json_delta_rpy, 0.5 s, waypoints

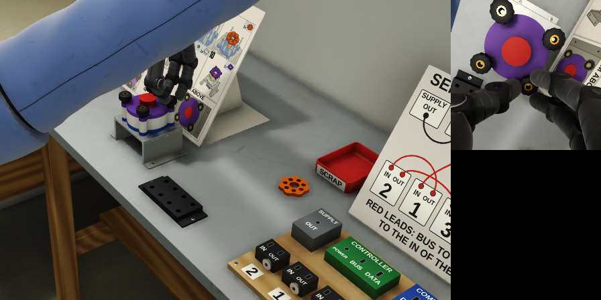R 644 -59 134, 0 0 -100, 96 29 0, 9, tips 0 -17 176, 15 14 178, -15 15 178. Camera -159 -977 832, 60 57 -56, 71 -70 5

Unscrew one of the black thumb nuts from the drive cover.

{"arm": {"position": {"x": 1.4, "y": -1.4, "z": 0.0}, "rotation": {"roll": 0.1, "pitch": 0.0, "yaw": 48.4}, "grip": 0.00, "thumb": {"thumb_x": 0.0, "thumb_y": 4.1, "thumb_z": -1.1}, "index": {"index_x": 0.0, "index_y": -4.2, "index_z": -1.2}, "middle": {"middle_x": 0.0, "middle_y": -4.2, "middle_z": -1.1}}}
